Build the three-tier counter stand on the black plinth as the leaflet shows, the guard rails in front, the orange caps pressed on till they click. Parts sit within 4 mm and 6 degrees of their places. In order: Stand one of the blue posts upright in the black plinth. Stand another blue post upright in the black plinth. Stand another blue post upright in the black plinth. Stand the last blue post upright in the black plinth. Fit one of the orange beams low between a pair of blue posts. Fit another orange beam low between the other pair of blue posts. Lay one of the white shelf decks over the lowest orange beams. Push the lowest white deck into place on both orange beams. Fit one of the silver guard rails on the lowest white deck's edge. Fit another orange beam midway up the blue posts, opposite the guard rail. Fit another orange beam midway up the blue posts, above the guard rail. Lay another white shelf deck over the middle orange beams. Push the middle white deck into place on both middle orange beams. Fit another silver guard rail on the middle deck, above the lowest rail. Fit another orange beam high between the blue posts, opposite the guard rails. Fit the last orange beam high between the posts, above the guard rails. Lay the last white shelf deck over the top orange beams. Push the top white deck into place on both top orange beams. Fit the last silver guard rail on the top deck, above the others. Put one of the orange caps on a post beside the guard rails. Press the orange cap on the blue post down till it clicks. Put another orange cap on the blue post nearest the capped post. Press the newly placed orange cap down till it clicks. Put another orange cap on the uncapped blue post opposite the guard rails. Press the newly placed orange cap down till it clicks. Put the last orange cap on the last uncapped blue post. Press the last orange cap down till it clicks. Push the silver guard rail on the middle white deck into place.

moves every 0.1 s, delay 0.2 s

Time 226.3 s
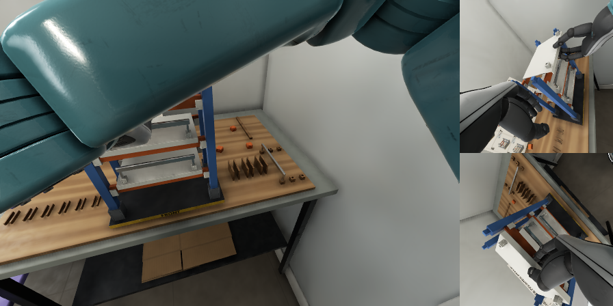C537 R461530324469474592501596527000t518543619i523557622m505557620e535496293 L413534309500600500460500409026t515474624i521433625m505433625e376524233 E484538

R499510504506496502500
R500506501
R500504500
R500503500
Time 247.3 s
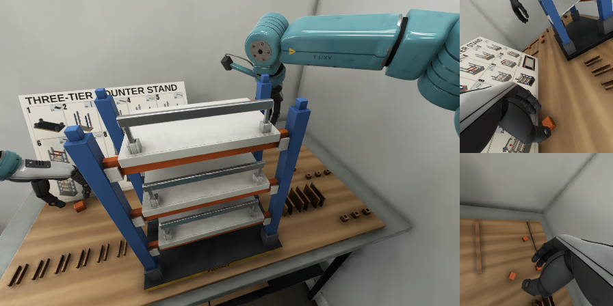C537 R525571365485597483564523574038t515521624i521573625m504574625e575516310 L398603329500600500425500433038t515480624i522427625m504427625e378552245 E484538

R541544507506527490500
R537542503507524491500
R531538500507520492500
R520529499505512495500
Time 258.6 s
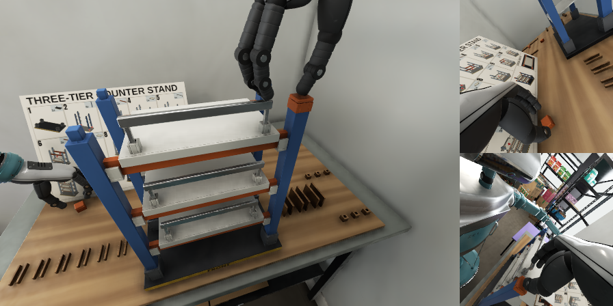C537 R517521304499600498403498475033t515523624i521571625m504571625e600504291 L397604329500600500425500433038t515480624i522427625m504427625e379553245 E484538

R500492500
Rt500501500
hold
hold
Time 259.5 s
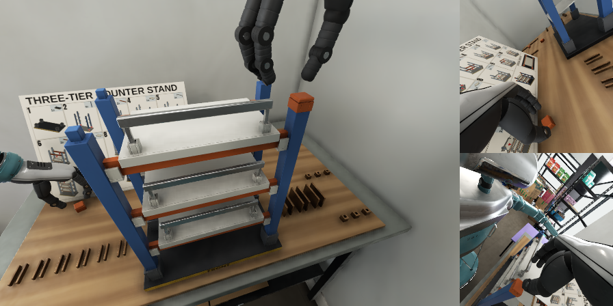C537 R517516305498600498403497475037t515521624i521573625m504573625e598502291 L397604329500600500425500433038t515480624i522427625m504427625e379553245 E484538

R498500547500505504500e487501510
R497511555501508503500
R497521557502510502500
R498531555503512500500
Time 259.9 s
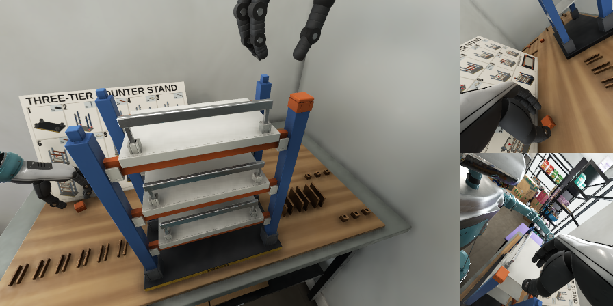C537 R516513318492600497403492479038t515521625i521573625m504573625e594502294 L397604329500600500425500433038t515480624i522427625m504427625e379553245 E484538

R498539550504514498500
R499546544504515497500
R500550539504516496500
R502555533503515496500
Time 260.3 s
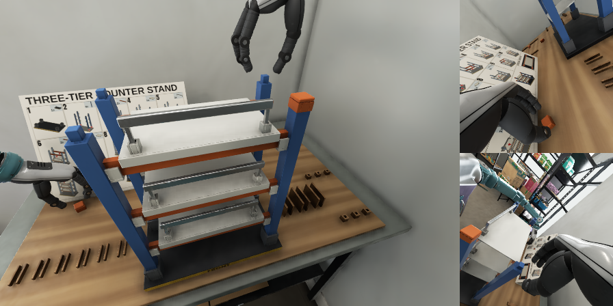C537 R515525341492600502400492495038t515521625i521573625m504573625e590507299 L397604329500600500425500433038t515480624i522427625m504427625e379553245 E484538

R503557528503514496500
R504559524502513497500
R505560520501511498500e503513505
R506562515500509498500e504516505
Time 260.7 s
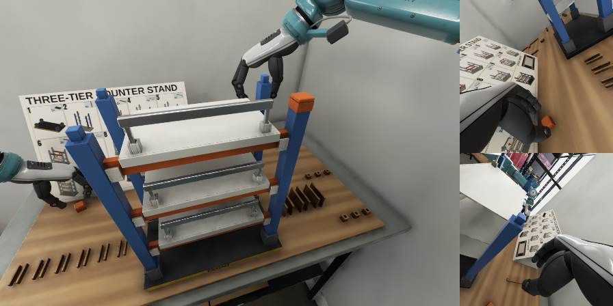C537 R516551357500600507402498519038t515521625i521573625m504573625e591515303 L397604329500600500425500433038t515480624i522427625m504427625e379553245 E484538

R508562511499508499500e504519506
R510563508498506500500
R510562505498505501500
R511557501498504501500
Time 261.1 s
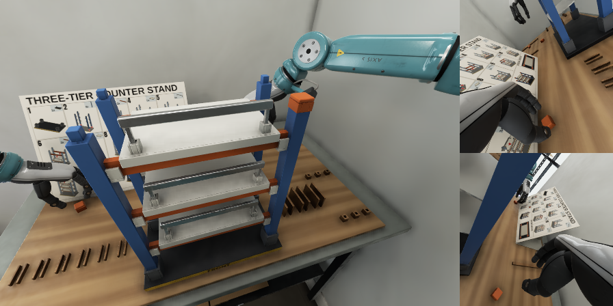C537 R519574363503600507405501530038t515521625i521573625m504573625e592520305 L397604329500600500425500433038t515480624i522427625m504427625e379553245 E484538

R510549498497502502500
R508535497497501502500
R506522498498501501500
R503509499
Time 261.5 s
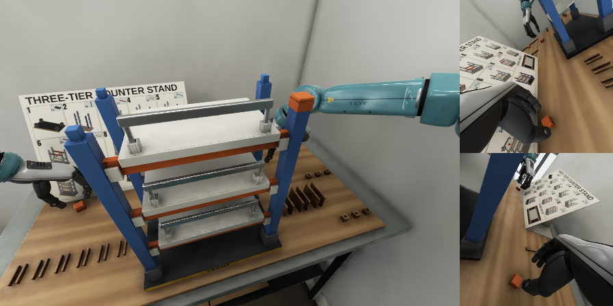C537 R523598363501600502407500535038t515521625i521573625m504573625e594530307 L397603329500600500425500433038t515480624i522427625m504427625e378553245 E484538

R500503499499500500500
hold
hold
R500503500
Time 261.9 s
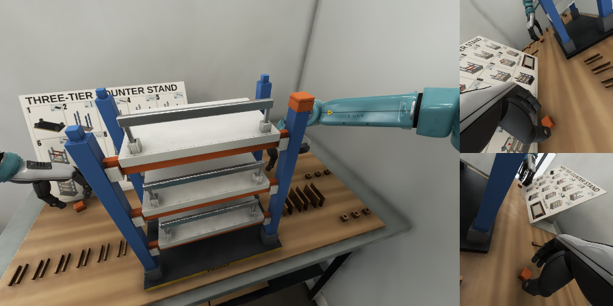C537 R525603363500600500407500536038t515521625i521573625m504573625e595534308 L397603329500600500425500433038t515480624i522427625m504427625e378553245 E484538

R500507500
R500512500
R500514501
R500513501
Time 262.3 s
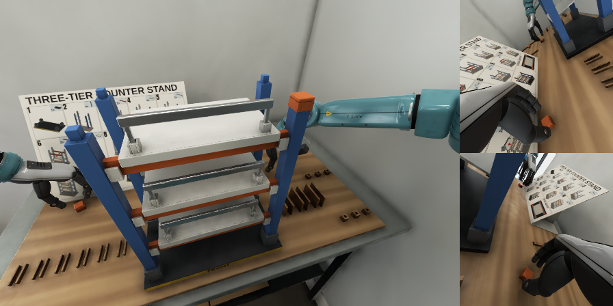C537 R524605362500600500407500536038t515521625i521573625m504573625e595534308 L397603329500600500425500433038t515480624i522427625m504427625e379553245 E484538

R500509500
R500505500
hold
hold
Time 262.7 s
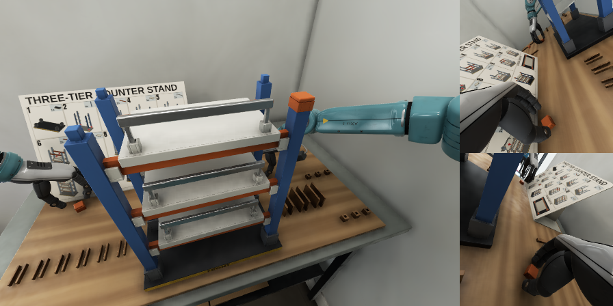C537 R524610363500600500407500536038t515521625i521573625m504573625e594537309 L397603329500600500425500433038t515480624i522427625m504427625e379553245 E484538

hold
Rt500507500i500495500m500495500
Rt500511500i500489500m500489500
Rt500504499i500498500m500499500
Rt501510498i500495499m500497499
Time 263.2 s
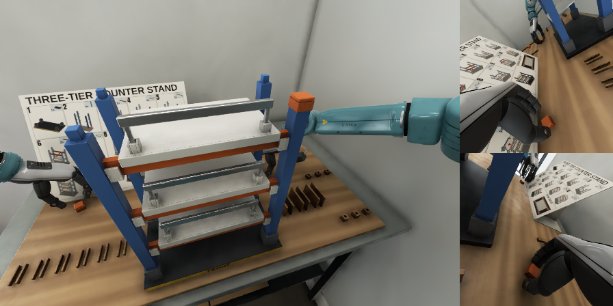C537 R524610363500600500407500536031t515524625i521570625m504570625e594537309 L397603329500600500425500433038t515480624i522427625m504427625e379553245 E484538

Rt500503500i500496500m500496500
Rt500503500i500496500m500498500
Rt500508497i500494498m500497499
Rt501516494i500491496m500496498
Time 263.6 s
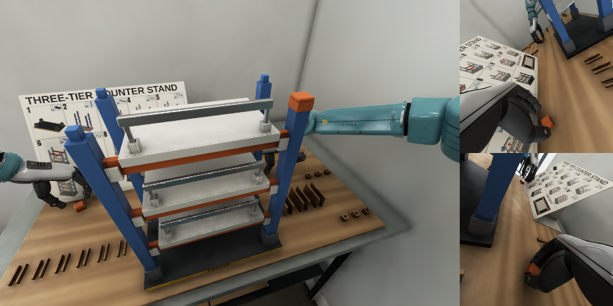C537 R524610363500600500407500536019t516530624i521565625m504565625e594537309 L397603329500600500425500433038t515480624i522427625m504427625e379553245 E484538

R500497500
R500490500t502515495i499490497m500495498
R500482499m500494498
R500475499i499489497
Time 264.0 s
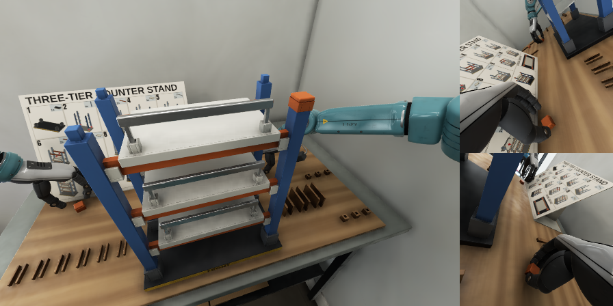C537 R524609363500600500407500536017t515533623i521564624m504565625e594537309 L397603329500600500425500433038t515480624i522427625m504427625e379553245 E484538

R500465498500499500500
R499455494499497500500
R497446490499496500500
R496441488499495500500
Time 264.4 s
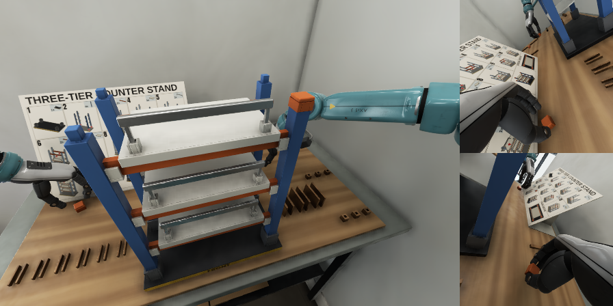C537 R524597362500600500406500535017t516532623i521564625m504564625e596532307 L397603329500600500425500433038t515480624i522427625m504427625e379553245 E484538

R495438487499494500500
R494438487499492500500
R492438487499490499500e490476496
R491438487500489499500e486475497
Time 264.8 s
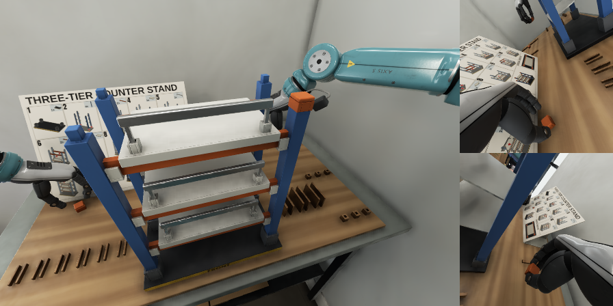C537 R523572357500600499404500528017t516532623i521564625m504564625e597523304 L397603329500600500425500433038t515480624i522427625m504427625e379553245 E484538

R490438486501487500500e484477498
R490440484501485500500e481479499
R490441481501483500500e478479499
R491441477501482501500e477479498
